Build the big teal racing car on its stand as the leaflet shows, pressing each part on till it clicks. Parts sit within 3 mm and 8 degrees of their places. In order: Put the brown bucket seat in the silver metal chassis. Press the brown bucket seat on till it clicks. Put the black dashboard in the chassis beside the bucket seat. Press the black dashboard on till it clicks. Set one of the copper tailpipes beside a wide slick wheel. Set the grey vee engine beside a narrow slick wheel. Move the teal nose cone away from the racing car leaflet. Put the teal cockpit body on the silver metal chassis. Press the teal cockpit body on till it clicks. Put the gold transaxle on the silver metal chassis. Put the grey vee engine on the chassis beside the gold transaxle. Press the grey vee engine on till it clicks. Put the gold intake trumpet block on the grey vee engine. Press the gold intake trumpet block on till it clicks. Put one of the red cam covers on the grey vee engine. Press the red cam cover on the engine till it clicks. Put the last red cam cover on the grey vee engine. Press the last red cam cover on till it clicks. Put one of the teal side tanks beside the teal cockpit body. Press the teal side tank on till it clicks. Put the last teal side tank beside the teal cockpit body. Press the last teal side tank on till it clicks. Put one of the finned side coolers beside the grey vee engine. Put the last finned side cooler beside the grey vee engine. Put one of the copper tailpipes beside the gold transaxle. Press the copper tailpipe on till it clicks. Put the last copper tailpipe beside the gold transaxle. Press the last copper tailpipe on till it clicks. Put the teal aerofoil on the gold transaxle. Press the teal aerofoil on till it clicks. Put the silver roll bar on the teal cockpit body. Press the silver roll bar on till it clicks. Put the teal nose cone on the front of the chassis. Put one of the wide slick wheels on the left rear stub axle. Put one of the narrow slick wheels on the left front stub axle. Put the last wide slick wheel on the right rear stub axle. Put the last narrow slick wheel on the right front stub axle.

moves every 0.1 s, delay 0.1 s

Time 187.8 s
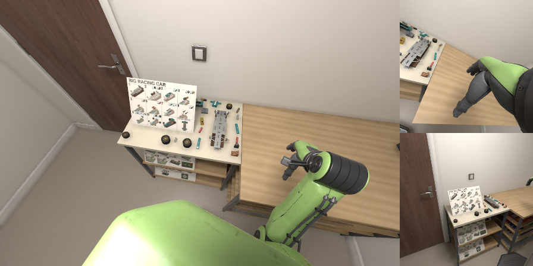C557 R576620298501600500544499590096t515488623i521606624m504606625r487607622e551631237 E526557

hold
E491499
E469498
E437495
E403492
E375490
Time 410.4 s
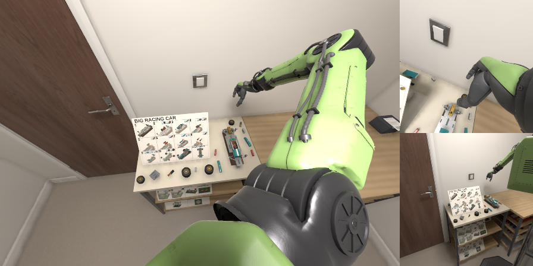C552 R549631409474597498487499599040t515509624i515584625m506543574r490540566e576539330 E462552

R498499499 B485499543
B482499553
B478499561
R499499500 B476499567
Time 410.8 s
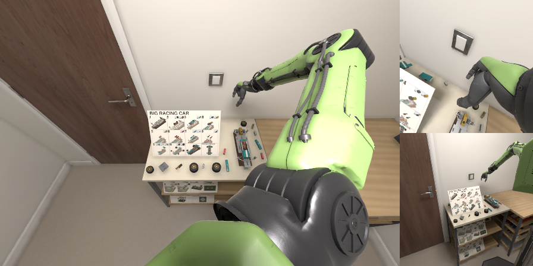C552 R549631409474597498487499599040t515509624i515584625m506543574r490540566e576539331 E462552

B474498573
R499499499 B472498579
B471498581
R499500500 B471498582
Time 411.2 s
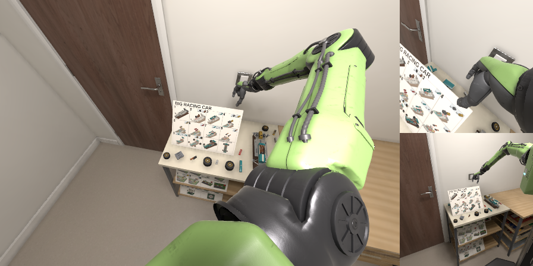C552 R548631409474597498487499599040t515509624i515584625m506543574r490540566e575539331 E462552

B472498582
B472498581
B473498577
B475498571
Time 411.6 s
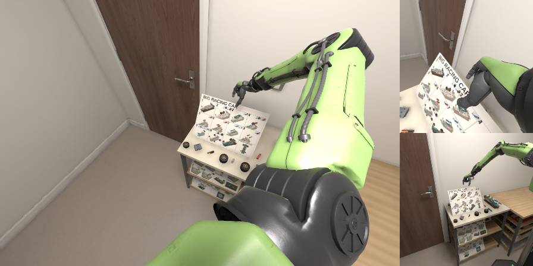C552 R548631409474597498487499599040t515509624i515584625m506543574r490540566e575539331 E462552

B477498565
R501500500 B480499557
B483499548
B487499539
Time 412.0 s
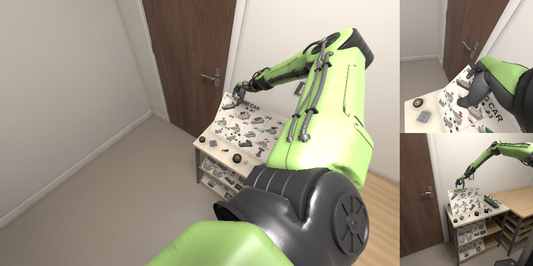C552 R548631409474597498487499599040t515509624i515584625m506543574r490540566e575539331 E462552

R501500501 B490499530
B494499517
R502500500
hold
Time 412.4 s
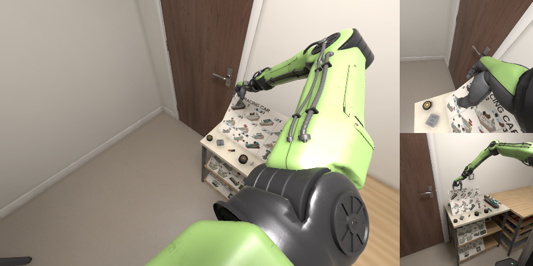C552 R549631409474597498487499599040t515509624i515584625m506543574r490540566e576539331 E462552

hold
hold
R499500500
hold
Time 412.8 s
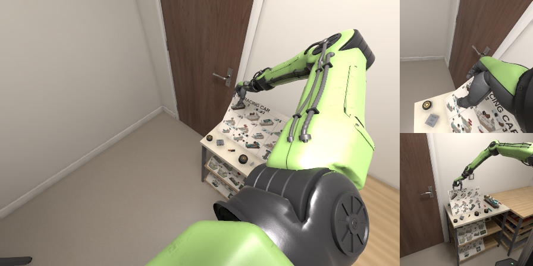C552 R549631409474597498487499599040t515509624i515584625m506543574r490540566e576539331 E462552

hold
hold
R497505491499501503500t500501500i500498500 B500500500
R492510482499502507500t500504500i500495500
